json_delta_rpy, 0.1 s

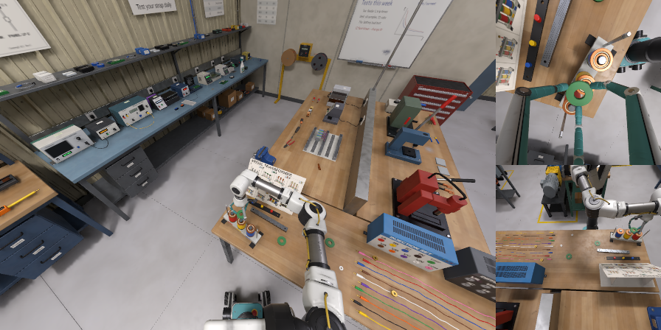R 544 26 174, -1 0 -100, -76 64 0, 53, tips 0 -30 199, 29 17 199, -30 18 199. Base. Camera 58 -8 1137, 68 -1 -73, -2 -100 0

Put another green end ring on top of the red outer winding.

{"arm": {"position": {"x": 5.9, "y": 11.6, "z": -4.1}, "grip": 0.22}}
